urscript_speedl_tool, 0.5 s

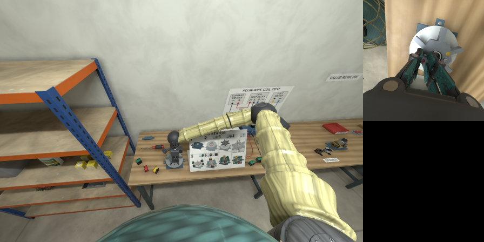R -43 797 482, 0 100 0, -1 0 100, 15. Base. Camera 883, 0 66 75, 100 0 0

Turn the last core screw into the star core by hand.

speedl(in_tool([0.010, 0.020, 0.000, -0.01, 0.00, -1.94]), a=5)
rq_move(222)
set_base([0.000, 0.000, 0.000])
